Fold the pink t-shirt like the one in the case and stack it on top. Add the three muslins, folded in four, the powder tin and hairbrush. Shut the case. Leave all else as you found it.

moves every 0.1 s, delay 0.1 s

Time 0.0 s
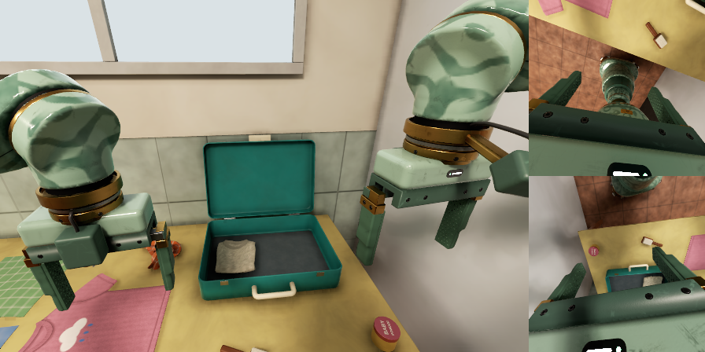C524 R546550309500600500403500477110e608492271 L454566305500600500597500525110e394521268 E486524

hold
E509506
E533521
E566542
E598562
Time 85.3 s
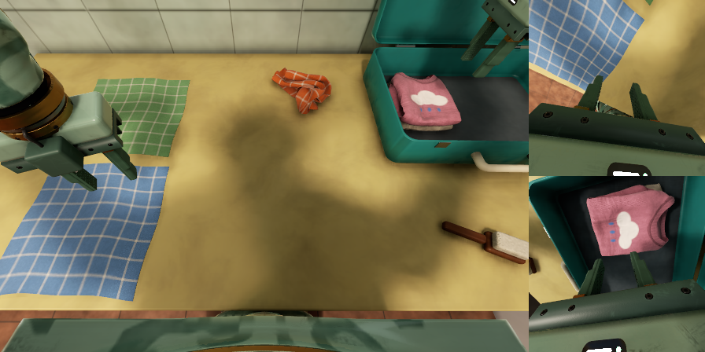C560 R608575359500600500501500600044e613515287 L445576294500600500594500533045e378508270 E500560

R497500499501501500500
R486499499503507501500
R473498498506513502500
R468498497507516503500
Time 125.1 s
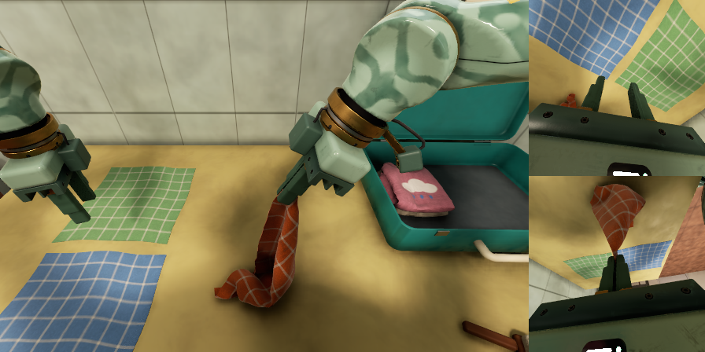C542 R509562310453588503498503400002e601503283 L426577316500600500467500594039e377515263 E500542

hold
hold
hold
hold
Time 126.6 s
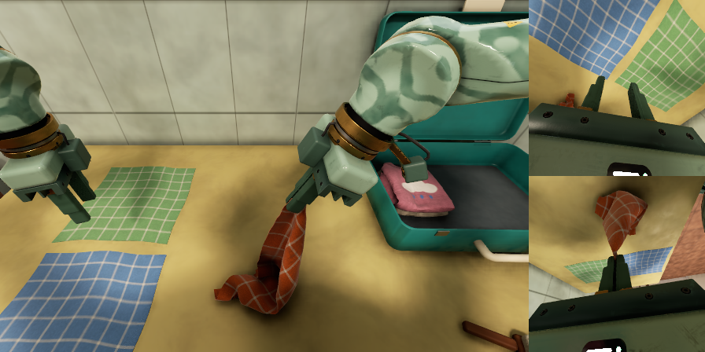C542 R514568310456590503499503400002e604506283 L426577316500600500467500594039e377515263 E500542

R512514499500500498500
R512514499500500498500
R513515499500500498500
R513514498500500498500
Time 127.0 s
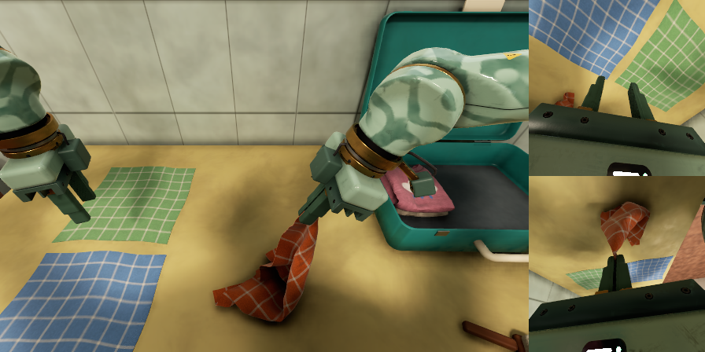C542 R518574310458591503499503400002e607508282 L426577316500600500467500594039e377515263 E500542

R512514498499501497500
R512514499e504500497
R513514499500500498500e505503497
R513514499501500498500e506504497
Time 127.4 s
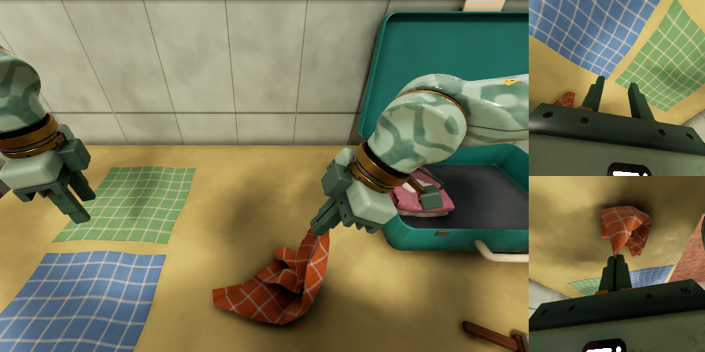C542 R525581309461592502499502400002e610510281 L426577316500600500467500594039e377515263 E500542

R512514498500500498500e505504498
R512514498500500498500
R513514499500500498500
R513514499500500498500
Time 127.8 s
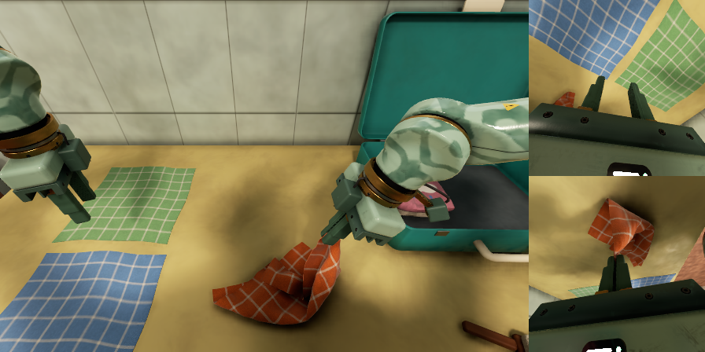C542 R530588309464593502499502400002e612513280 L426577316500600500467500594039e377515263 E500542

R513514499500500498500
R513514498500500497500
R513514498500500497500e505510499
R513514499500500497500e507514499
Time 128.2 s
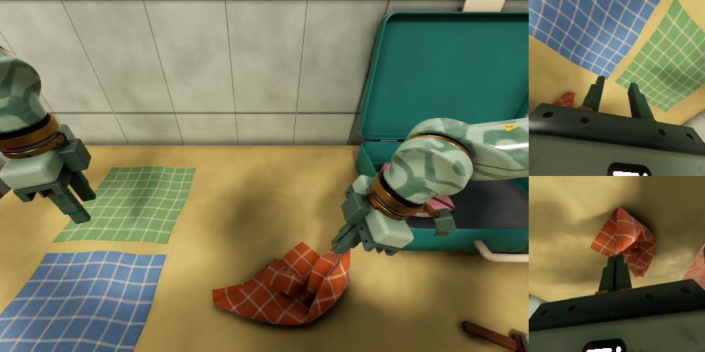C542 R536595308467594502499502400002e615516279 L426577316500600500467500594039e377515263 E500542

R513514499500500497500e506511499
R513513499500500496500e506510498
R513513498500501496500e506512498
R514514499500501497500e506510497
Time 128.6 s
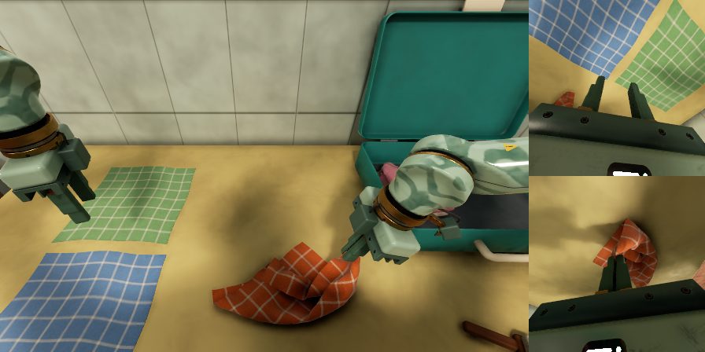C542 R542601308472596502499502400002e618521278 L426577316500600500467500594039e377515263 E500542

R514514499500500497500e506512497
R513514498499500496500e506513498
R513513499500500497500e505511497
R514513499500500497500e506511496
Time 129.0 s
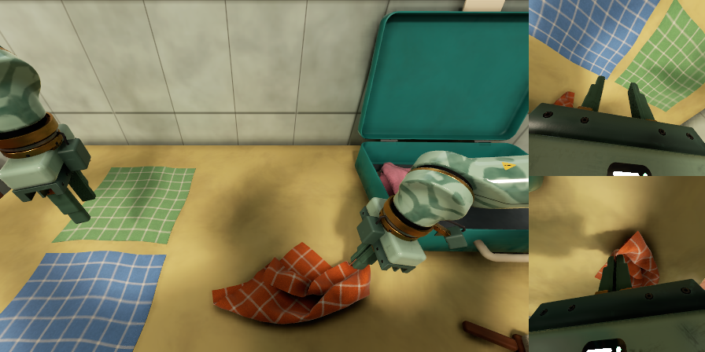C542 R548608308477597502499501400002e621526276 L426577316500600500467500594039e377515263 E500542

R513512498500500497500e507512495
R508507499500500498500
hold
hold
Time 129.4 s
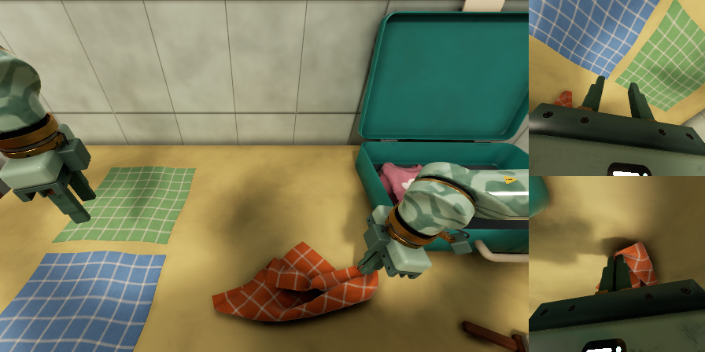C542 R552611307479598501499501400002e622530275 L426577316500600500467500594039e377515263 E500542

hold
E500502
E500517
E500541
E500560
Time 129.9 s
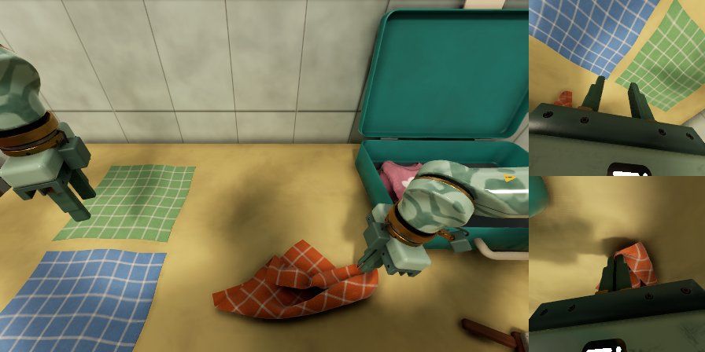C544 R552611308480598501499501400002e622529276 L426576316500600500467500594039e377514264 E500544

E500560
E500540
hold
hold
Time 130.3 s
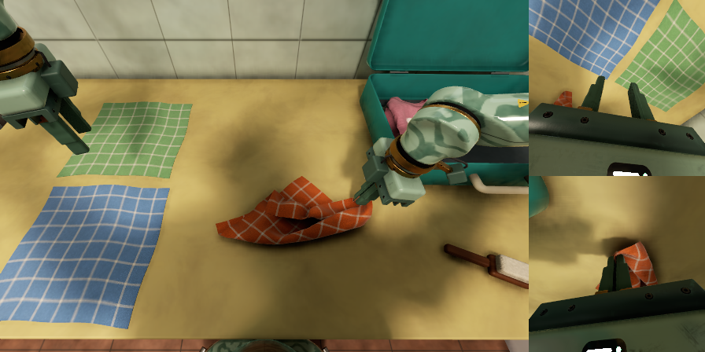C557 R552607311479598501499501400002e622525279 L426572319500600500467500594039e377510267 E500557

hold
hold
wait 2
R500500500500500500532
hold
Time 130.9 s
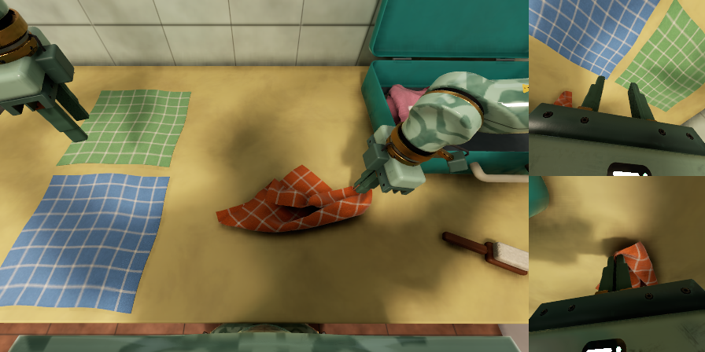C558 R552606311479598501499501400002e622525279 L426572320500600500467500594039e377510267 E500558

hold
hold
hold
hold
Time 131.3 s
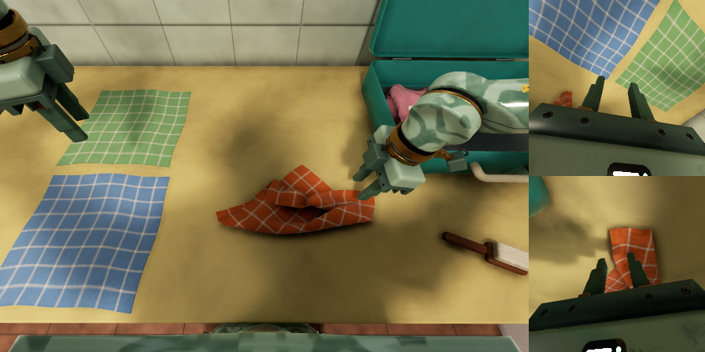C558 R552606311479598501499501400034e622525279 L426572320500600500467500594039e377510267 E500558

hold
hold
R500492499500499499500 L509503496
R500485500 L517506492500500500497
R500484500500498498500 L520507491
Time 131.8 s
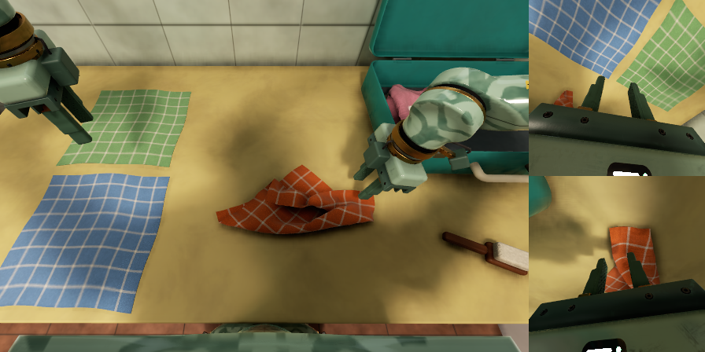C558 R552603311480598501500501400034e622523279 L429573318500600500467500594036e378510269 E500558

R500485500500497498500 L521507491
R499486500500498498500 L521508491
R498488500500498498500 L521508491
R498489501500498498500 L521508491
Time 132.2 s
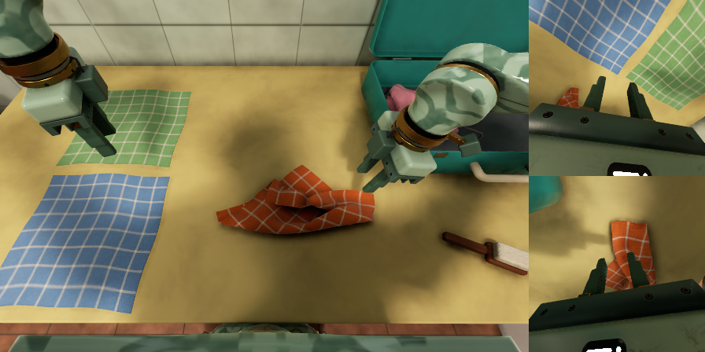C558 R551597312483599500504501400034e621520279 L439577315500600500467500594036e381510274 E500558

R498491501500498499500 L521508490500500500497
R498493501500498499500 L521509490
R498495501501497498500 L522509490
R496497502501494497500 L522510491
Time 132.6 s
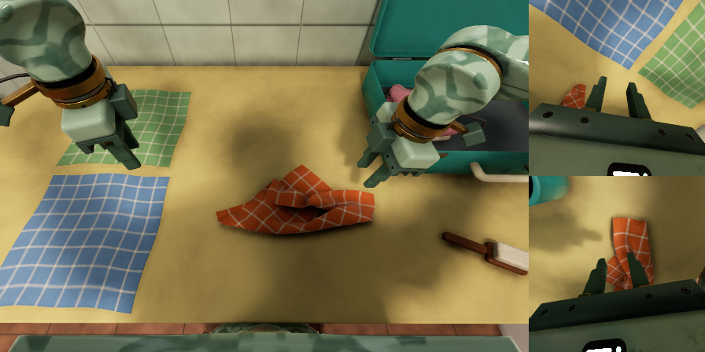C558 R550594312485599500507501400034e620518280 L447581311499600500467499594033e384510278 E500558

R495499502500490497500 L522510491500500499500e513500514
R492500504501487498500 L523510491e515500515
R489501506501486498500 L523510490e516503516
R485501507501486497500 L523511490e516503516
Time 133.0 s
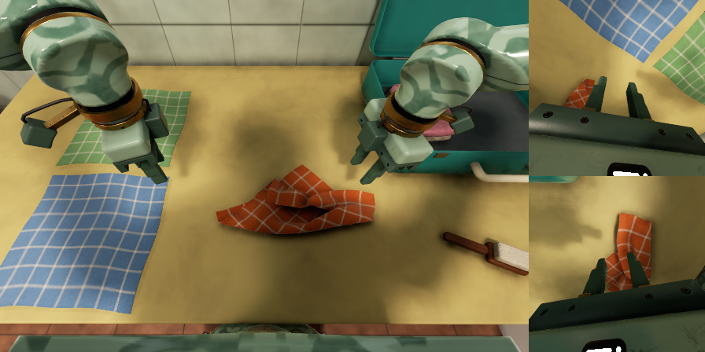C558 R547594314490599499526502403034e614515285 L458585306499600500466500594033e392510287 E500558

R482501509501485497500 L523512490
R480501511501485497500 L523512490
R478502512502485497500 L524512489
R475504513502485497500 L524513490
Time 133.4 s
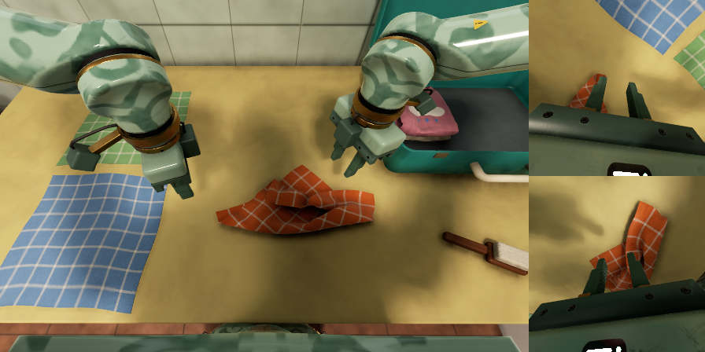C558 R539595318495600499545501411034e606514292 L468591303499600500466500594033e399512293 E500558

R473505514501486497500e466498518 L525513490
R472506516501486498500e466499516 L525513490
R474506514501486498500 L523512490
R484504508501491499500 L514507493
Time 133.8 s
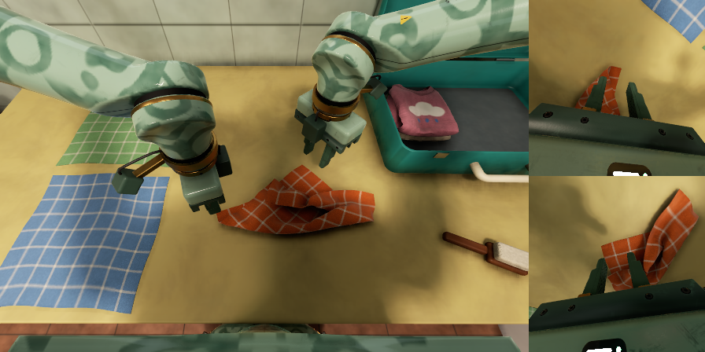C558 R527597325499600499564500423034e591514300 L479597298499600500466500594033e411515300 E500558

R495501502501498500500 L504502497
hold
hold
hold
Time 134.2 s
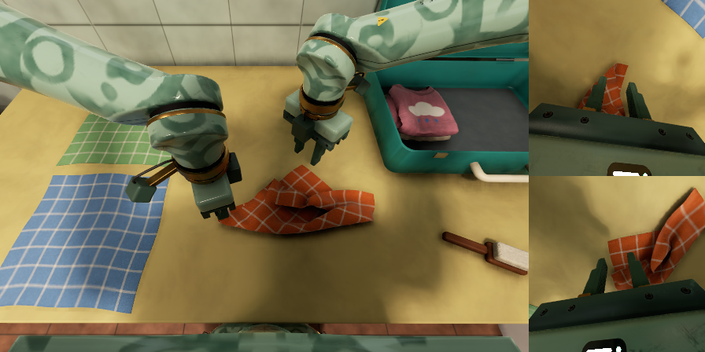C558 R524598326500600500568500426034e586514302 L481598297500600500466500594033e414517302 E500558

hold
R508497497500497500500 L503496505500492500500
R515496494500494500500 L507493510500485500500
R518496493500494500500 L508493510500483500500
R518496493500494500500 L508494510500482500500
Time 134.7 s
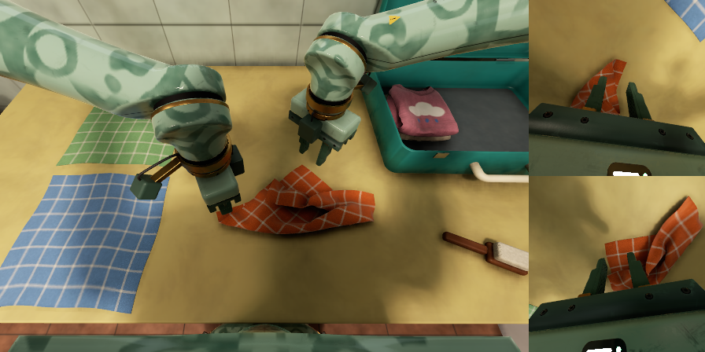C558 R528597325500600500571500429034e589513300 L483597300500600500456500590033e415517302 E500558

R516496493500493500500 L509494510500482500500
R516496493500493500500 L509494510500482500500
R516497493500494500500 L509495509500483500500
R515497493500494500500 L509496509500483500500
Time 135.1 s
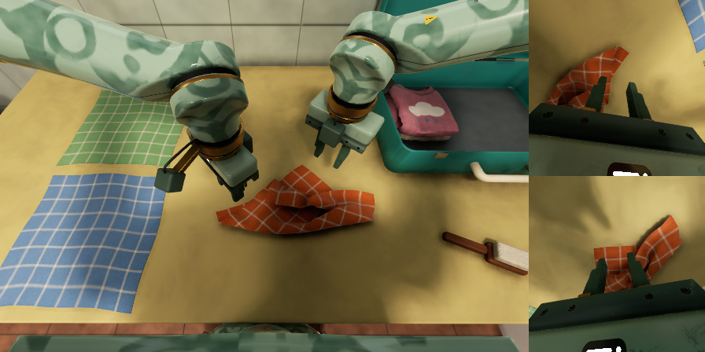C558 R536596322500600500578501438034e598512296 L487594305500600500430500572033e419518304 E500558

R514497494500494499500 L510496510500482500500
R513498494500493499500 L511496509500482499500
R512498494500493500500 L511497508500483500500
R512498494500494500500 L511498509501483500500
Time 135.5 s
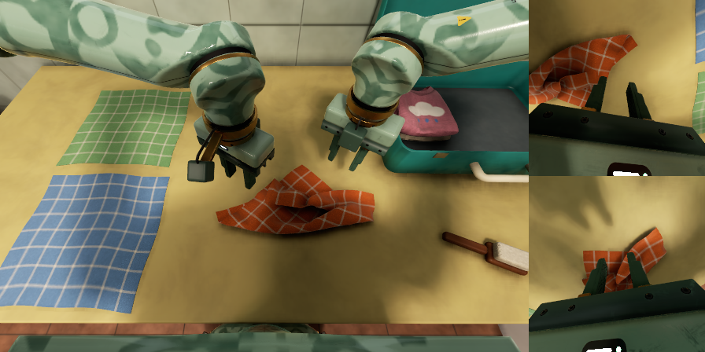C558 R542595319500600501584500446034e604511292 L491593309500600499413500550033e423519305 E500558

R511499493499494500500 L512498509501483500500
R510499494499494500500 L512498508500483500500
R509499494500494500500 L512499508500482500500
R508499495500494500500 L512500507500482500500
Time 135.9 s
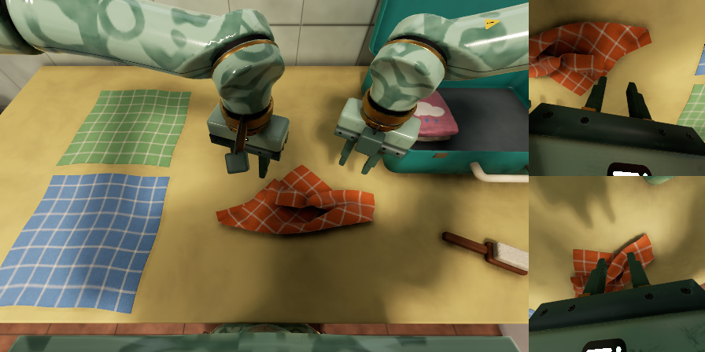C558 R547594317500600500589500454034e608510289 L497592313499600500403500525033e428520306 E500558

R507500495500494500500 L512500507501483500500
R507500494500495500500 L513500507501483500500
R507500495500496500500 L514501507500483500500
R507501495500496500500 L514502507500483500500
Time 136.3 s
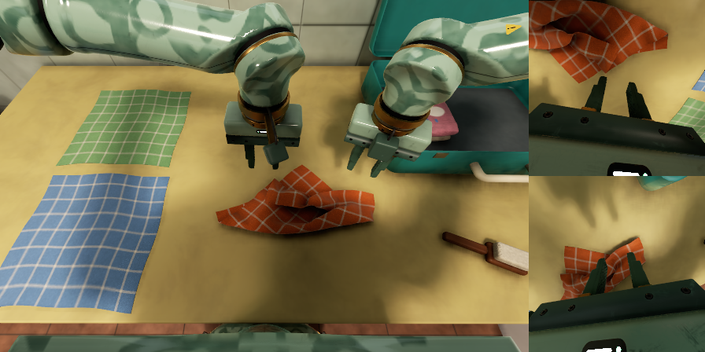C558 R550594315500600500593500462034e611510286 L502592317499600500400499498033e434522308 E500558

R506501495500496500500 L514503507501482501500
R506501495500495500500 L515503507501482501500
R506502495500495500500e507506496 L516503506501483500500
R506503495500496500500e507507496 L516504506500483500500
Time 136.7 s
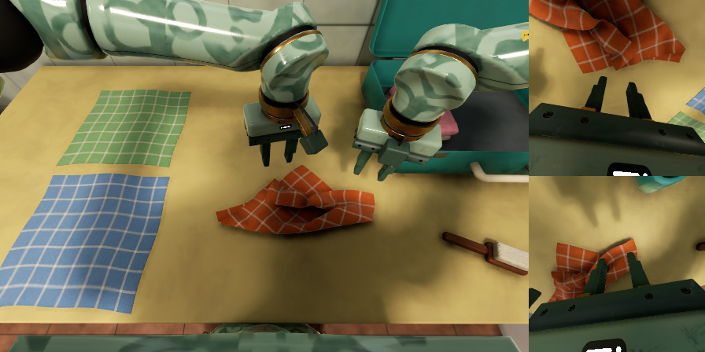C558 R553595313500600500595501469034e614512284 L509594320498600500404498471033e441525308 E500558

R505503495500496499500e506505497 L517505506500482500500
R504502496500495500500 L517505506501482500500
R503503496500495500500 L517506505501483501500
R503503495500496500500 L518506505501483501500
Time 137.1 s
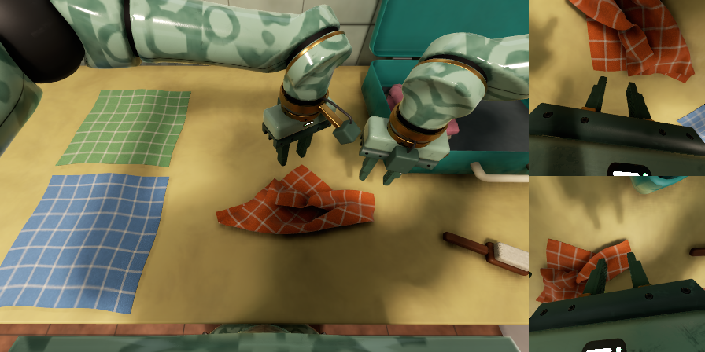C558 R555596311500600500597500475034e616513283 L515596323497600500414498449033e447527308 E500558

R502504495500496500500 L518507505501483500500
R502504496500496500500e504505499 L516507505500484500500
R501502498500497500500e503507498 L510504502500490500500
Re501503500
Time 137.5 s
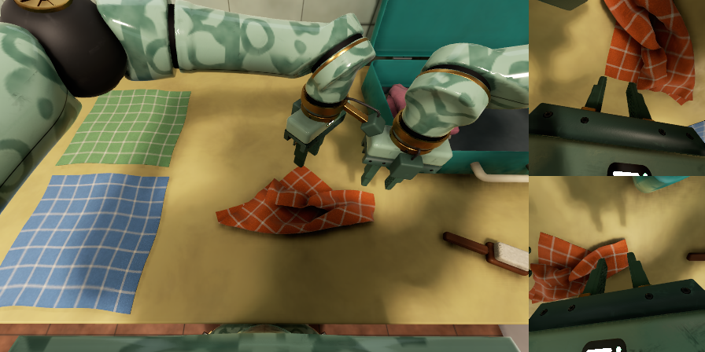C558 R557598309500600500598500482034e617515282 L524599325496600499432497427033e458531307 E500558

hold
hold
hold
L500500500
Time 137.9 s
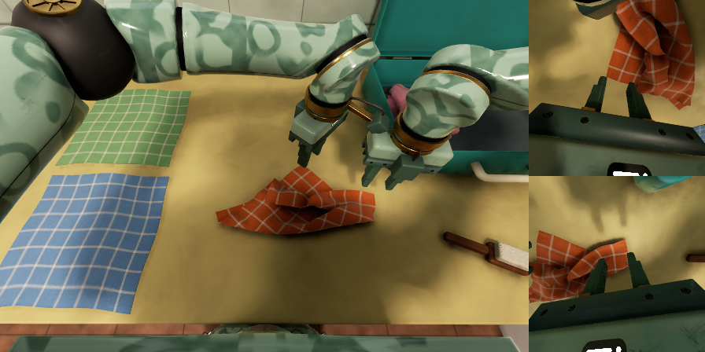C558 R556598309500600500598500482034e617515282 L524599325496600500432497426033e458531307 E500558

R500505499 L499505500
R501516499 L497515500500500499500
R501522499 L497522500500500498500
R500521499e501517504 L497521501500500498500
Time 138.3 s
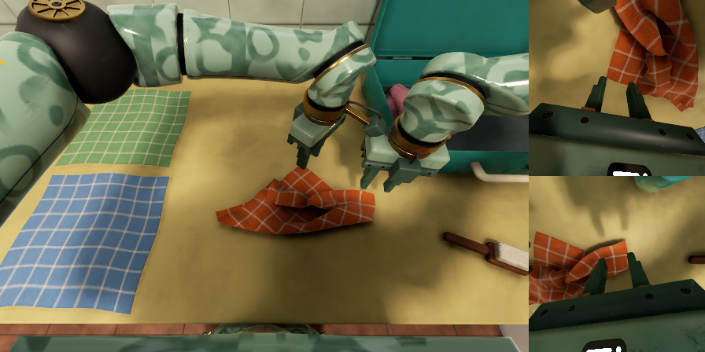C558 R557601309500600500598500482034e617517283 L523602325497600500432498426033e457533307 E500558

R500517499e501518503 L497517500
R501514499 L498514499500500499500
R501511499 L499512500
R500509499 L500509500500500499500
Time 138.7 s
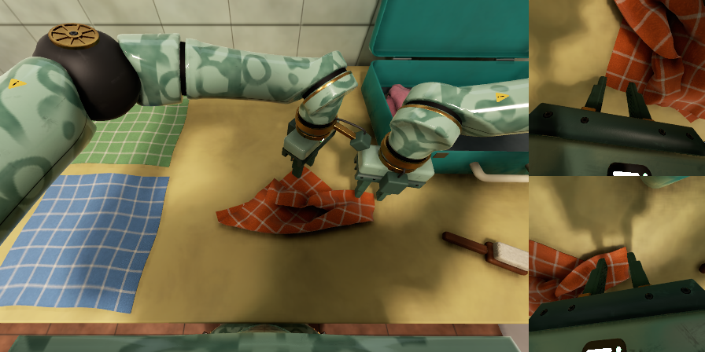C558 R557611309500600500598500482034e617524285 L522612326499600499432499426033e455540307 E500558

R499507499 L500507499
R500505500 L500505500
R500503500 L500503500
hold
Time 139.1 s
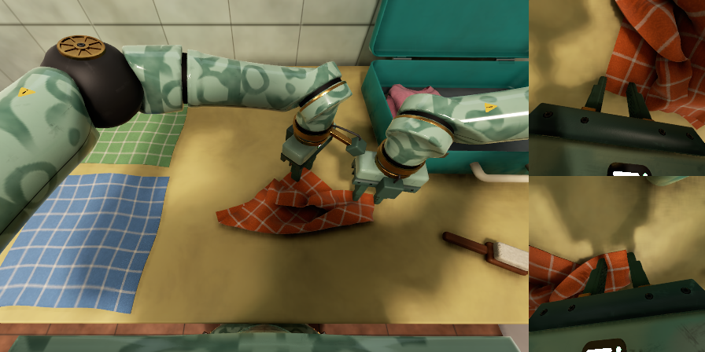C558 R557614309500600500598500482034e617526285 L522615326500600499432499426033e455541307 E500558

hold
hold
L500501499
hold
L500502500
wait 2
R500500500500500500496 L500502499500500500496
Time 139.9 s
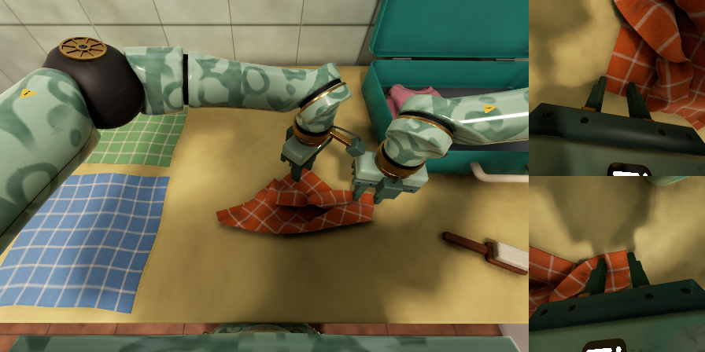C558 R557614309500600500598500482034e617526285 L522615326500600500432499426033e455541307 E500558

hold
R499501500
hold
hold
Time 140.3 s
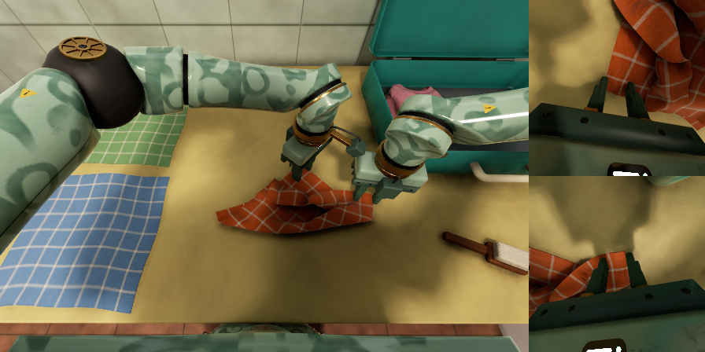C558 R557614309500600501598500482030e617526286 L522615326500600500432500426030e455541307 E500558

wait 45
R500501499500500500495 L499502499500500500495
hold
hold
hold
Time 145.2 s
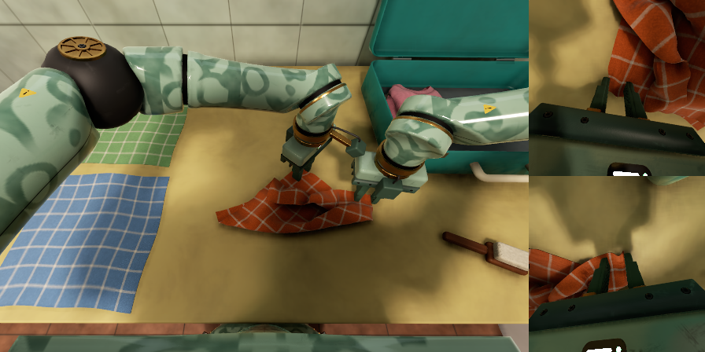C558 R557614309500600501598500482025e617526286 L522615326500600500432500426025e455541307 E500558

R500501500500500500496 L499502499500500500496
R499501500
hold
hold
R500501500499500500496 L499502499500500500496
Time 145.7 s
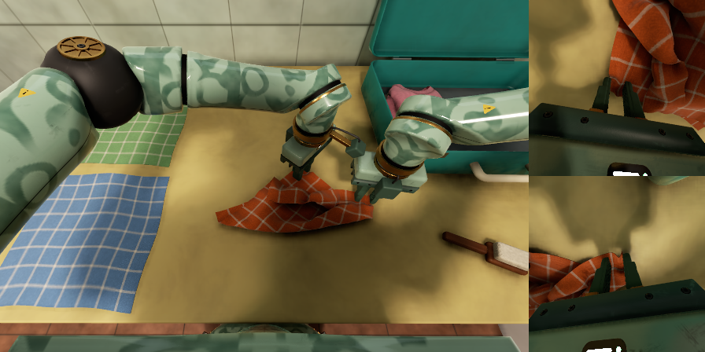C558 R557614309500600501598500482021e617526286 L522615326500600500432500426021e455541307 E500558

hold
R499501500500500500500
L499502499
hold
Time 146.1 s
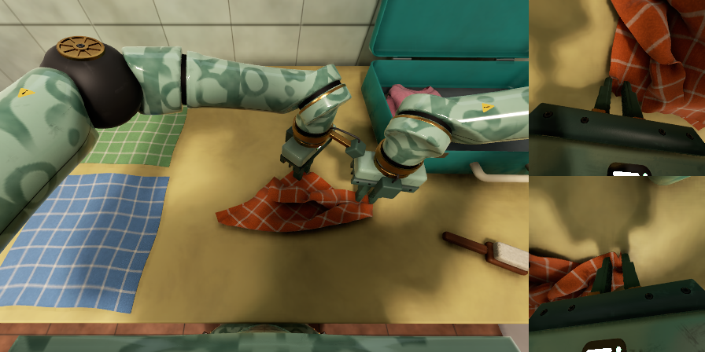C558 R556614309500600500598500482017e616526286 L522615325500600500432500427017e455541307 E500558

hold
R500501499500500500495 L499502500500499500496
hold
R500501500 L499502499
